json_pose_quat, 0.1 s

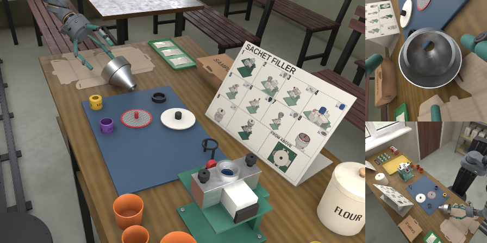R 586 140 98, 34 -82 -47, -91 -14 -40, 128. Base. Camera 175 -1012 710, 45 66 -60, 85 -53 7
{"arm": {"position": [0.586, 0.140, 0.098], "rotation": [0.179, 0.581, -0.630, 0.483], "gripper": 0.128}, "base": [0.000, 0.000, 0.000]}

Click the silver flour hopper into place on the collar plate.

{"arm": {"position": [0.587, 0.139, 0.096], "rotation": [0.182, 0.582, -0.628, 0.483]}}
